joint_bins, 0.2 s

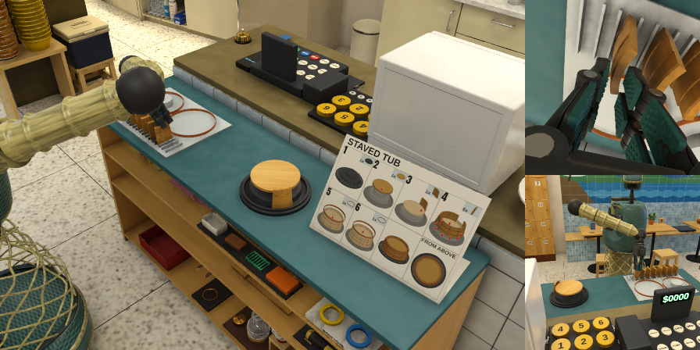R joints 126 48 51 121 85 70 -105, 692 -236 98, 29 -14 -94, 11 99 -12, 18. Torso joints 506. Camera -227 -1496 1052, 59 51 -62, 65 -76 0

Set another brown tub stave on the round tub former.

127 127 127 128 126 128 129 0 128
